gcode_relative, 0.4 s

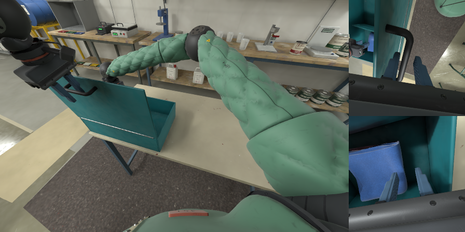R 832 204 106, -1 1 -100, 87 -49 -1, 35. L 521 233 385, 14 -8 -99, -86 48 -16, 29. Base. Head -12 46. Camera 136 -13 624, 68 -15 -72, -21 -98 0

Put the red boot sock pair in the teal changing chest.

T1 G91 G1 X-7.4 Y4.5 Z45.4 A-0.5 B-0.5 C-0.1 S39.7
